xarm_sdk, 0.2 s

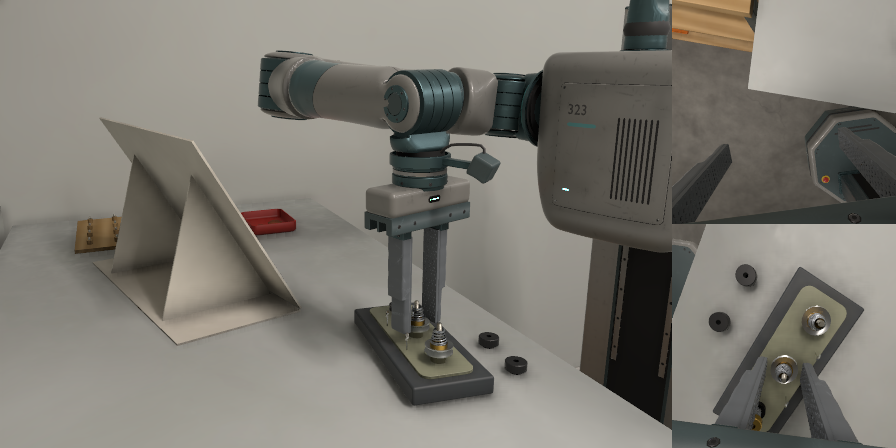R 542 -4 54, 0 0 -100, 100 -1 0, 41. L 446 372 197, 0 0 -100, 0 -100 0, 128. Base. Camera 1051 489 361, -60 -76 -26, -79 62 -1
right.set_servo_cartesian([541.6, -3.7, 54.0, -180.0, 0.0, 89.6])
right.set_gripper_position(270)
left.set_servo_cartesian([445.6, 372.4, 197.3, 179.9, 0.1, 0.0])
left.set_gripper_position(850)
base.move(0.0, 0.0, 0.0)

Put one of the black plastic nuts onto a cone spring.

right.set_servo_cartesian([541.3, -3.6, 56.6, -180.0, -0.1, 89.6])
left.set_servo_cartesian([445.7, 372.2, 197.3, 179.9, 0.1, 0.0])
base.move(0.0, 0.1, 0.0)
